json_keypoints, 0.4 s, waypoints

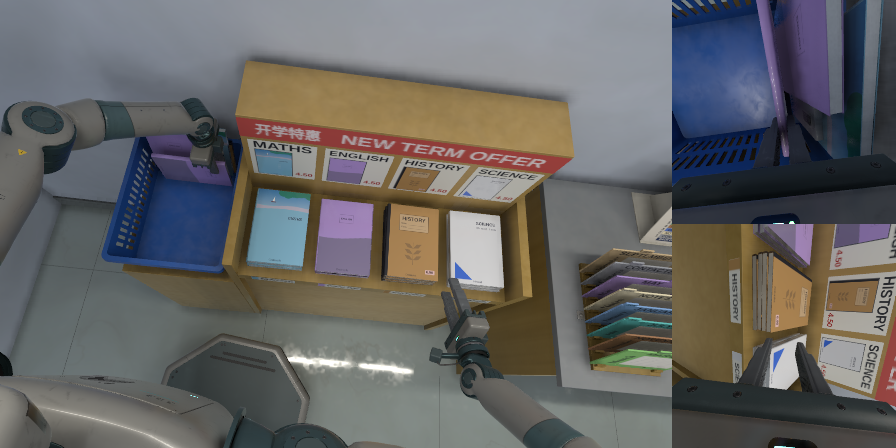R 471 -541 219, 83 17 -52, 53 -2 85, 40. L 702 167 119, 1 0 -100, 99 12 1, 12. Base. Camera 194 -207 1248, 35 -1 -94, 21 -97 9
{"right": {"points": [370.8, -561.5, 282.0, 454.9, -539.9, 193.9, 487.1, -541.4, 244.8]}, "left": {"points": [701.2, 167.6, 238.7, 718.0, 169.3, 118.8, 686.5, 165.4, 118.5]}, "base": [0.0, 0.0, 0.000]}

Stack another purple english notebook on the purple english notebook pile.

{"right": {"points": [321.9, -435.2, 288.1, 415.5, -383.9, 225.5, 439.2, -396.7, 279.5]}, "left": {"points": [644.5, 160.9, 360.5, 655.3, 161.7, 240.6, 635.5, 159.1, 240.4]}, "base": [0.1, 0.0, 0.000]}
